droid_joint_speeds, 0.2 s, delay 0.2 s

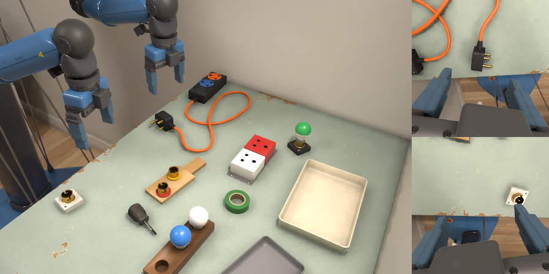R joints -3 10 104 0 -114 3, 483 -193 175, 0 0 -100, 0 -100 0, 94. L joints -20 26 81 -3 -111 -10, 545 60 178, -5 6 -100, -48 -88 -3, 80. Torso joints 770. Base. Camera 936 -705 674, -26 73 -63, 94 34 2

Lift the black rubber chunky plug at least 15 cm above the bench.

[0.00, -0.01, -0.02, 0.00, 0.02, 0.00, 0.00, 0.00, 0.00, -0.02, 0.00, 0.02, 0.00, 0.15, -0.088, 0.000, 0.000, 0.00]
